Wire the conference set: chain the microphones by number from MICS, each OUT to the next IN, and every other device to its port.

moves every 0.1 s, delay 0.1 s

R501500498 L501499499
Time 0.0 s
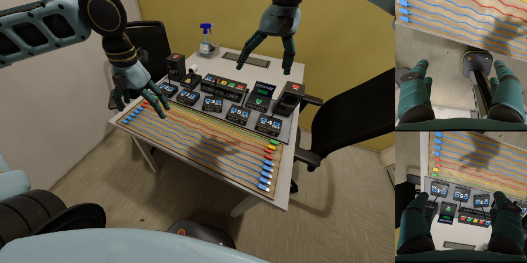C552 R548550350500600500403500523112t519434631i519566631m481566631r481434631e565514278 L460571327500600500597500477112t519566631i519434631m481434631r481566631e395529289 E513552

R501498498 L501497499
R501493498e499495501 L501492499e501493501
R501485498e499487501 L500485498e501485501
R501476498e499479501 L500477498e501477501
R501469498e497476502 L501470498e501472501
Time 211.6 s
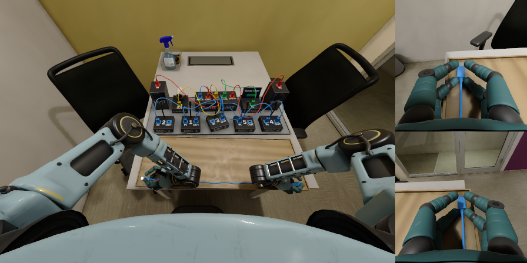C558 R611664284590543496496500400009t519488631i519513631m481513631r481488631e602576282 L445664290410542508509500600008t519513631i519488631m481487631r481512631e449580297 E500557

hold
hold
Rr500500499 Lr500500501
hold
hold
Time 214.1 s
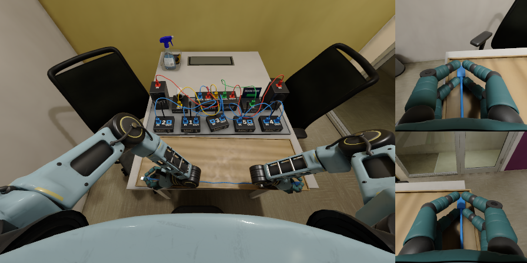C558 R611664285590542497496500400003t519490631i519509630m481510631r481490631e603576281 L445664290410542508509500600003t519510631i519491630m481490631r481511631e449580297 E500557

R500500499r500499500 Lm500499501
Lt500511500i500489500m500516490r500485491
Lm500518490r500484491
Lm500516491r500486492
Lm500515492
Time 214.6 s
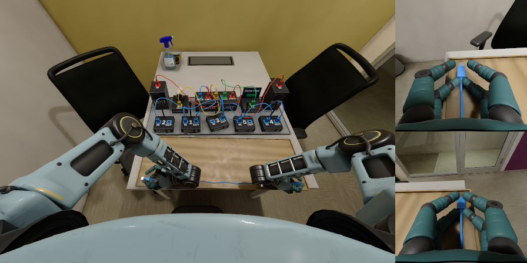C558 R611664284590543497496500400004t519490631i519510631m481511631r481489631e603576281 L445664290410542508509500600022t519519631i519482631m481491630r481509630e449580297 E500557

hold
Rr500501500
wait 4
Rt500489500i500511500m500485491r500515491
Rm500484490r500517490
Rm500485492r500515492
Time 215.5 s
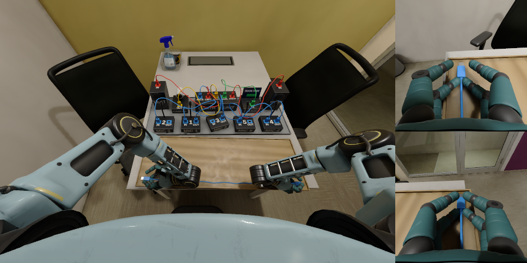C558 R611664284590543497496500400008t519488631i519512631m481509631r481491630e603576281 L445664290410542508509500600026t519521631i519479631m481491629r481509630e449580297 E500557

Rm500486493r500513493
R499499499
hold
Rm500487493
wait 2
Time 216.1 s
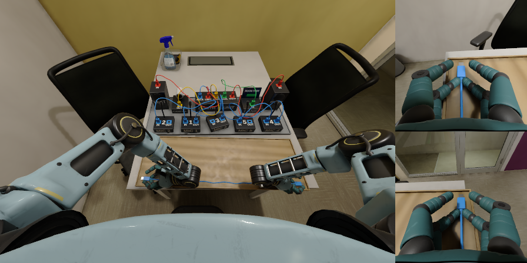C558 R611664284590542497496500400026t519479631i519521631m481509629r481491629e603576281 L445664290410542508509500600026t519521631i519479631m481491629r481509630e449580297 E500557

R499493499500501501500 L499495499500498499500
R498485500500503503500 L499488500500496497500
R495472501501506507500 L500477501500493493500
R492461503501508510500 L501468502500489490500
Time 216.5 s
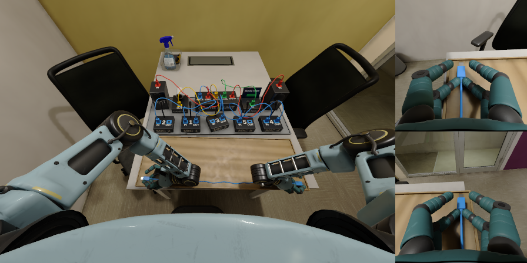C558 R611661284589544495494500400026t519479631i519521631m481509629r481491629e604575281 L445662290410544506506500600026t519521631i519479631m481491629r481509630e448579298 E500557

R487450506502511514500 L503457503501485485500
R483442509503514517500 L504449505502481482500
R478439514504516519500 L504444508503478479500
R473439519505517520500 L504443511504476479500e442447498
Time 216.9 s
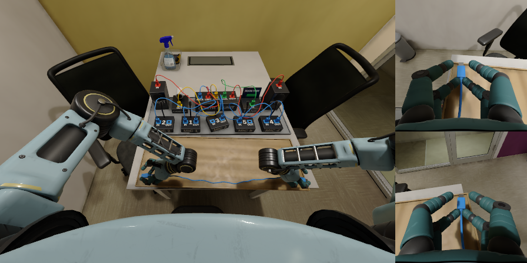C558 R606645287580559485481501402026t519479631i519521631m481509629r481491629e613563275 L446648291420559492489499599026t519521631i519479631m481491629r481509630e436566302 E500557

R469443525506517521500 L505443515506476478500e443451491
R465448531507518521500e506484491 L505445519507475478500e446456484
R461455535508518520500e500481504 L505448524509475479500
R458461539509518520500 L504452529510475479500
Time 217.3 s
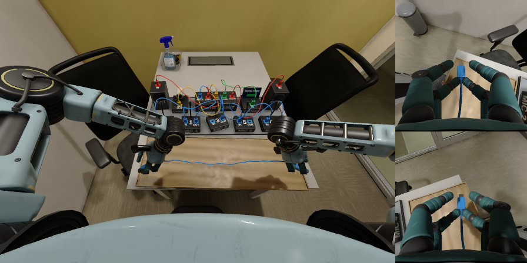C558 R596628295560577476462501407026t519479631i519521631m481509629r481491629e619554268 L448630296441578477463499593026t519521631i519479631m481491629r481509630e418550301 E500557

R456467543510518520500 L503457534512475480500
R454473545511518519500 L502462539513475481500
R453479546512518519500 L502468543514475482500
R453484547513517518500 L502474547516476483500
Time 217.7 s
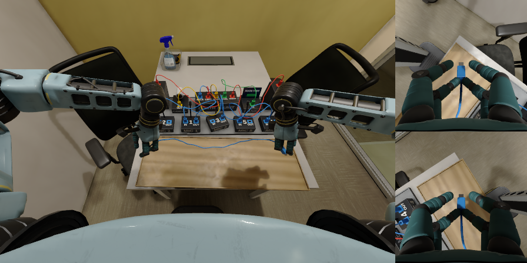C558 R582618309537590476444501417026t519479631i519521631m481509629r481491629e617549272 L451617307468591476438499578026t519521631i519479631m481491629r481509630e403541293 E500557

R453489548514517518500 L502480549517476484500
R452492549515517517500 L501486552519476485500e487498489
R451496549516518516500 L502491553520476486500e492499493
R450498548517518515500 L504495554521476488500
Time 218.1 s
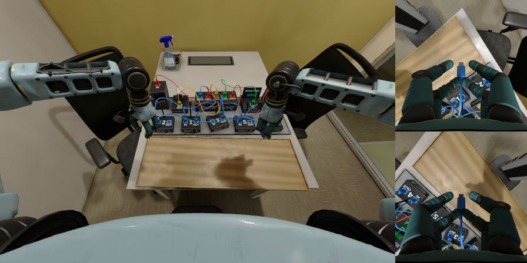C558 R566615325515598485429500429026t519479631i519521631m481509629r481491629e612548279 L452611324490599488419499558026t519521631i519479631m481491629r481509630e397540287 E500557

R450500547517517514500 L507499555522475489500
R449502546518517514500 L509503554522475491500
R448503545519517513500 L511509553523476492500
R448505544519517512500e475505521 L513515551523476494500e515507513
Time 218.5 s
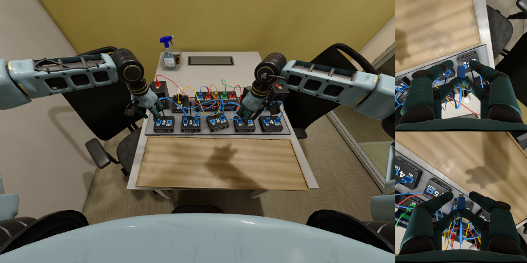C558 R550615341499600502417500444026t519479631i519521631m481509629r481491629e606549286 L455611343502599511406498533026t519521631i519479631m481491629r481509630e396541287 E500557

R448509543519516511500 L513524545522478495500
R451515541520516510500 L512533537520481497500
R457525535518515508500 L509543526516485498500
R464535528516513507500 L507550516512489499500
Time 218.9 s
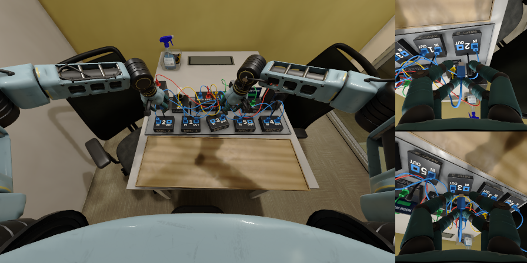C558 R533618356490597524408500461026t519479631i519521631m481509629r481491629e597551292 L458618358501594534400498508026t519521631i519479631m481491629r481509630e401543291 E500557

R473544519513510505500 L505552507508494499500
R482550510510507504500 L503550500
R490548503 L502542497502499500500e510519505
R496541500 L501533496e510514505
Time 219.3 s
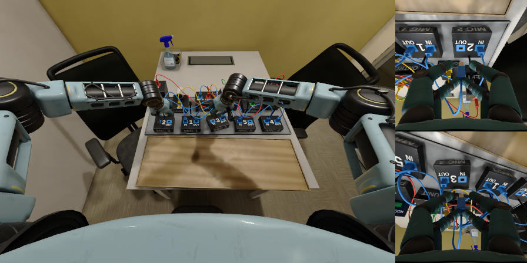C558 R525632363489592537404500471026t519479631i519521631m481509629r481491629e590558296 L460635361499591541400499501026t519521631i519479631m481491629r481509630e406551294 E500557

R499530499 L501522498
R499520499 L500513500
R499511500
R499505500501500500500 L500502500
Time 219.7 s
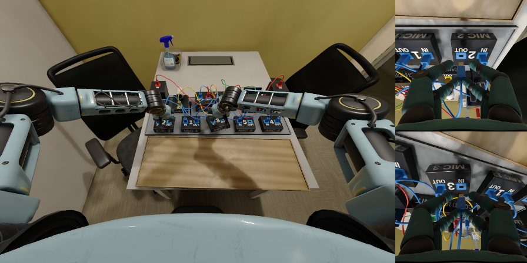C558 R524641363488591539404499472026t519479631i519521631m481509629r481491629e587563297 L460642361499591541400499500026t519521631i519479631m481491629r481509630e408555295 E500557

R500502500 L500501500
hold
hold
hold
hold
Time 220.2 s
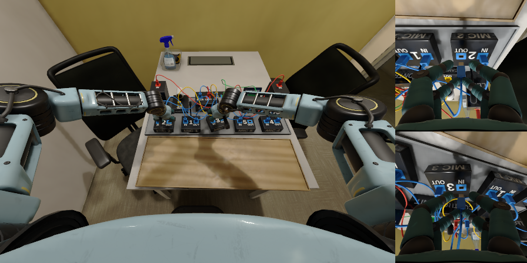C558 R524643363488591540404500472026t519479631i519521631m481509629r481491629e586564297 L460643362499591541400499500026t519521631i519479631m481491629r481509630e408556296 E500557

hold
hold
R501499499 L501499499
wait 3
R501506497501499500500 L500505496504499500500
R501511496502498501500 L500511494507499501500
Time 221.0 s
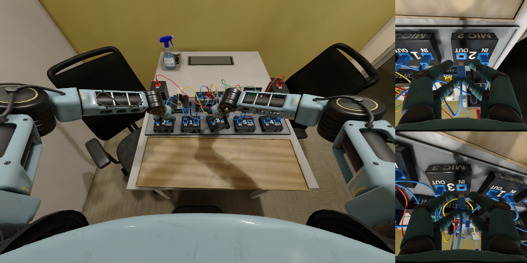C558 R524643363488591540404500472026t519479631i519521631m481509629r481491629e586564297 L460643362499591542400499500026t519521631i519479631m481491629r481509630e409556296 E500557

R501514495 L500514494507499501500
R501513497 L501513496
R500511499 L501510499
R500508501 L501508501
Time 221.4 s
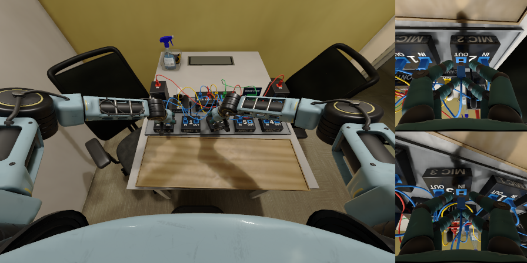C558 R524647363487590541404499470026t519479631i519521631m481509629r481491629e587566296 L460647361498588547400498499026t519521631i519479631m481491629r481509630e408558295 E500557

R499507502 L500507502
R498506502 L500505504
R498505503 L500504505
R498504503 L500504504
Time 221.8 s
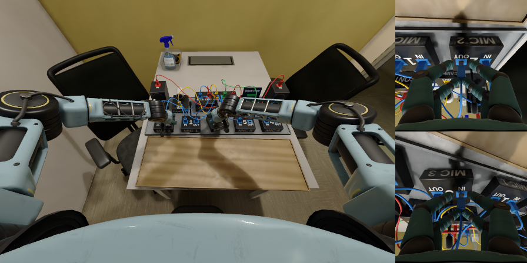C558 R524650364487590541404499470026t519479631i519521631m481509629r481491629e585568296 L460649362498588548400498499026t519521631i519479631m481491629r481509630e410560296 E500557

R500504502 L500505501
R500504499e495501502 L500504499
Re497500501 L500503497
R501503498 L500503498
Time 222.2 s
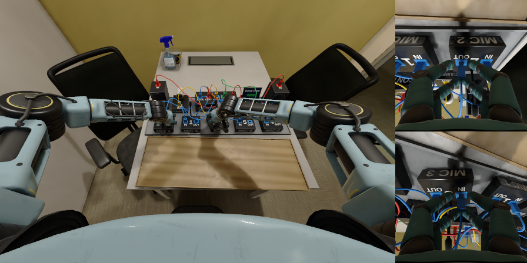C558 R524651364487590541404499470026t519479631i519521631m481509629r481491629e584569297 L460651363498588548400498499026t519521631i519479631m481492629r481509630e411561296 E500557

hold
hold
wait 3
R500504500 L500504499
R500507500 L500507499
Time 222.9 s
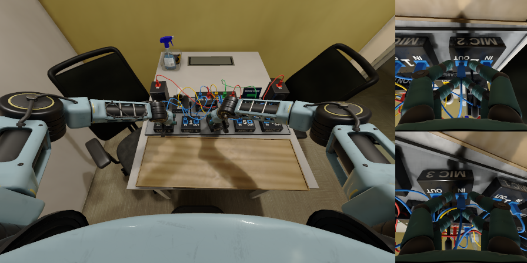C558 R524652364486590541405499470026t519479631i519521631m481509629r481491629e584569297 L460651363498588548400498499026t519521631i519479631m481492629r481509630e411561296 E500557

R500509499 L500510499
R500511499 L500511500
R500513499 L500513499
R500514500 L500515500
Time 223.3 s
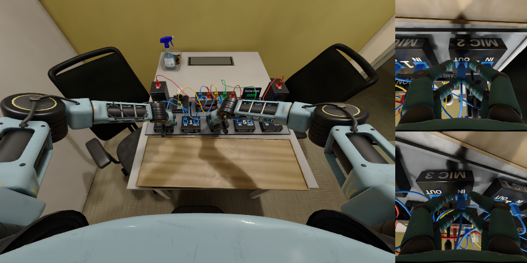C557 R524653365486590542405499470026t519479631i519521631m481509629r481491629e583570298 L460653363498587549400498499026t519521631i519479631m481492629r481510629e411563297 E500557

R500515500 L500517500
R501516500 L500518500
R501517500 L500516499
R501516500 L500515499
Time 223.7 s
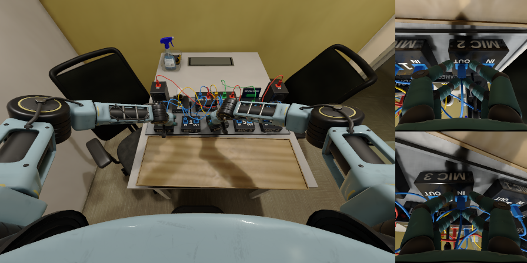C557 R523654366486589543405499470026t519479631i519521631m481509628r481491628e582571299 L460654365498587550400498499026t519521631i519479631m481492628r481510629e412564299 E500557

R501511500 L500511499
R501506500 L500506499
R501502500 L500501499
R501498500 L500497499
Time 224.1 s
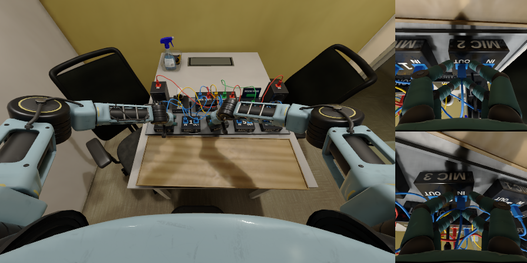C557 R523654366486589543405499470026t519479631i519521631m481509628r481491628e583571298 L460654365498587550400498499026t519521631i519479631m481493628r481511629e412564298 E500557

R501497499 L500496499
R501497499
hold
hold
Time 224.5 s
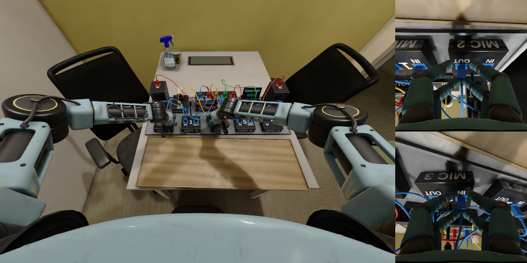C558 R524653364487590541405499470026t519479631i519521631m481510629r481492628e584570296 L460653363498588548400498499026t519521631i519479631m481492629r481510629e411563296 E500557

R500492498t500496500i500504500m500508501r500492501 L500493498t500504500i500496500m500494500r500506500
R500484498t500490500i500510500m500527502r500471502 L500488498t500510500i500490500m500471502r500527501
R501472498500499500500m500531501r500467501e505484503 L500479498m500467501r500530500e496487501
R502462498498498499500m500518501r500481501 L500472498499501500500m500479501r500519501e493482499
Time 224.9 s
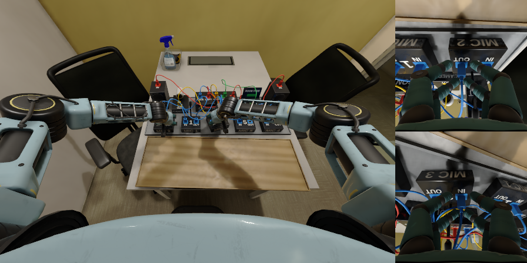C558 R524651364487590541404499470034t519475631i519525631m481517630r481484630e584569296 L460652362498588548400498499034t519525631i519475631m481485630r481517630e410562295 E500557

R505450499497497498500m500504500r500496500 L499462499498503500500m500495500r500504500e492477499
R507441497495495498500m500497500r500504500 L498454499496506500500m500503500r500497500
R514438493493494498500 L496448498494508500500r500496500
R521439490492493497500m500498500 L494445496493510500500
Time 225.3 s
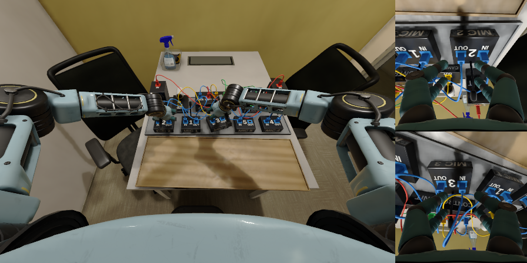C558 R525637364487591538405500468045t519469631i519531631m481534631r481466631e588561297 L459641362499589546400498502045t519531631i519469631m481466631r481534631e407555295 E500557

R531443486492493497500 L490445493491513501500
R539449483492492497500 L485446491490514501500
R548457479492492496500 L479451487489515501500
R553463477492492496500 L473455483489515502500e479482481
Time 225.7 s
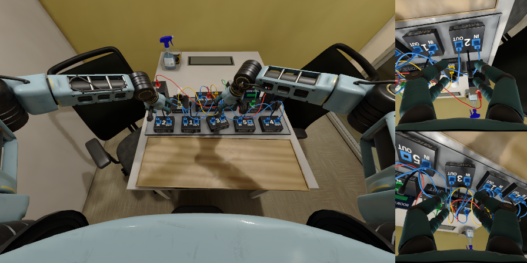C558 R534618360487595530408500460046t519469631i519531631m481532631r481468631e597552293 L457623361504592538401498515046t519531631i519469631m481468631r481531631e401546291 E500557

R557470475491492496500 L467461478489515502500e478483478
R560475474491492496500 L463466475489515503500
R562481473491492495500 L459472473489515503500
R563485472492492495500 L456478471489516504500
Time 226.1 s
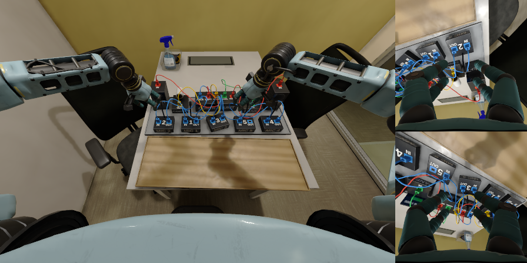C558 R552607353489597520412500452046t519469631i519531631m481532631r481468631e608547284 L447610354507596526405499531046t519531631i519469631m481468631r481531631e393540284 E500557

R563488472492492495500 L453483470490516504500
R564490472492493495500e522495467 L452488468490516505500
R564493472492493495500 L453491468490515505500
R563494473492493494500 L454493470490514505500
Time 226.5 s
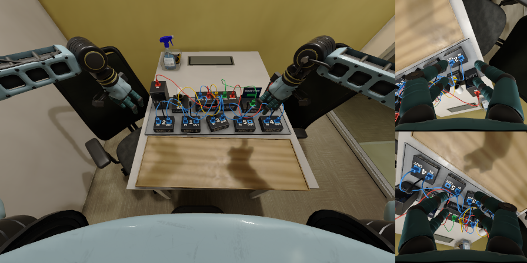C558 R572603344493599511417500445046t519469631i519531631m481532631r481468631e617546272 L432603345507599514412499548046t519531631i519469631m481468631r481531631e385540274 E500557

R558497475493493495500 L460496473491512505500
R551498478494494495500 L465497477493511505500
R540499483495495496500 L474499483494508504500
R529499487 L481499487496506503500
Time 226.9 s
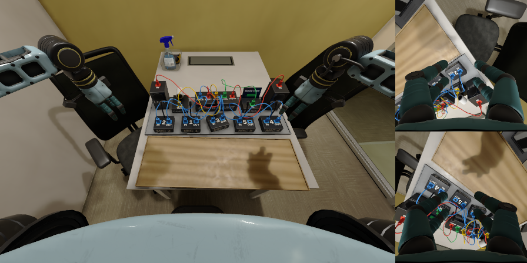C558 R591601336497600503421500438046t519469631i519531631m481532631r481468631e622546263 L419601336503600504420500560046t519531631i519469631m481468631r481531631e380541267 E500557

R517499492498498498500 L488500492
hold
hold
hold
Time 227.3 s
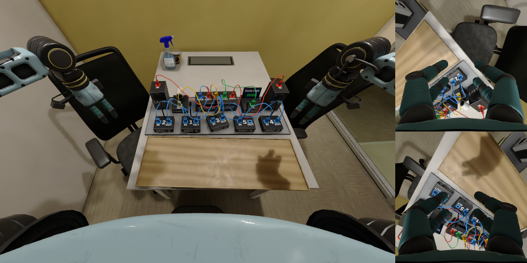C558 R599601333500600500423500436046t519469631i519531631m481532631r481468631e623547260 L414601333501600501424500565046t519531631i519469631m481468631r481531631e379542264 E500557

hold
hold
hold
hold
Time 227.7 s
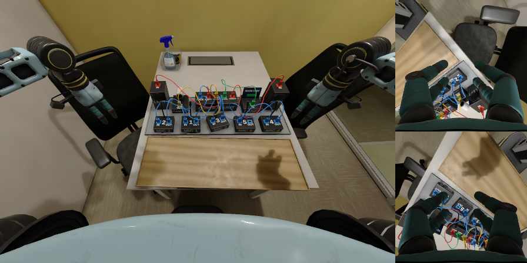C558 R599601333500600500423500436046t519469631i519531631m481532631r481468631e623547260 L413601333500600500424500565046t519531631i519469631m481468631r481531631e379542264 E500557

hold
hold
hold
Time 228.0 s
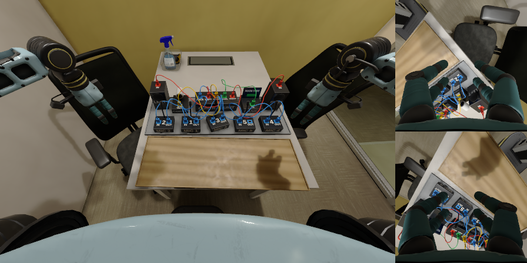C558 R599601333500600500423500436046t519469631i519531631m481532631r481468631e623547260 L413601333500600500424500565046t519531631i519469631m481468631r481531631e379542264 E500557

hold
hold
L500499499
done
